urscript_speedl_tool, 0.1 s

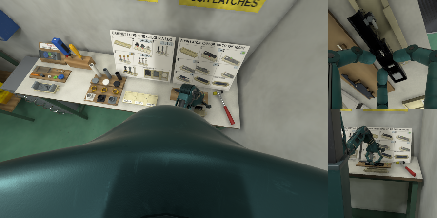R 181 731 317, 0 100 0, -94 -1 -34, 30, tips 0 -22 135, 24 14 136, -18 11 135. Camera 774, 0 93 37, 100 0 0

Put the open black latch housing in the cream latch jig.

speedl(in_tool([0.057, -0.020, 0.034, 0.00, 0.00, 0.00]), a=5)
rq_move(228)
set_thumb([0.000, 0.000, 0.000])
set_index([0.000, 0.000, 0.000])
set_middle([0.000, 0.000, 0.000])
